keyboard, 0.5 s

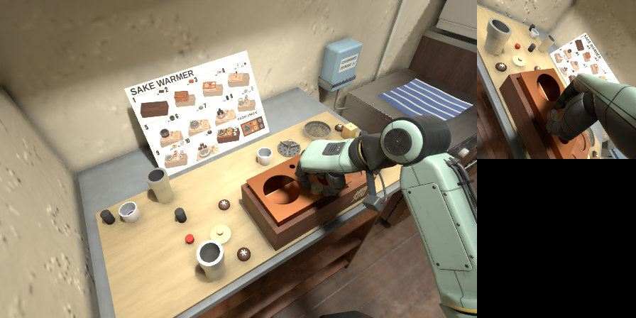R 155 505 383, 9 98 16, -82 -2 57, 17, tips 19 31 148, 20 81 150, 8 54 77, -13 52 68. Base. Camera 651, -5 72 69, 100 7 0

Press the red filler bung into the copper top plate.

> a10 r25 s2 z11 thumb 0 -5 0 index 0 5 -1 middle 0 -3 7 ring 0 -2 8
